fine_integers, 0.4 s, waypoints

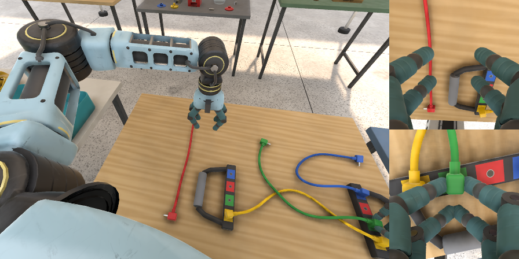R 457 -372 42, 2 26 -97, 99 16 6, 10, tips 18 -12 129, 19 14 130, -19 4 131, -19 -5 130. L 453 191 161, 0 0 -100, 40 -92 0, 42, tips 18 29 131, 19 -29 131, -19 -29 131, -19 28 131. Base. Camera 115 39 590, 53 31 -79, 51 -86 0
45708,-37163,4155,-19220,-22654,-3108,994,1847,-1199,12855,1857,1416,13033,-1857,389,13054,-1857,-463,12977,45253,19108,16146,-30747,-6421,-34,4171,1830,2893,13095,1857,-2899,13119,-1857,-2893,13082,-1857,2835,13106,0,0,0

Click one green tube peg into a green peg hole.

45753,-37075,4969,-19229,-22683,-2943,0,1845,2283,10280,1857,-3591,7935,-1857,-4249,7383,-1857,4030,7663,45475,18976,16092,-30734,-6421,-18,4192,1830,2903,13110,1857,-2938,13132,-1857,-2902,13092,-1857,2807,13105,4,3,4
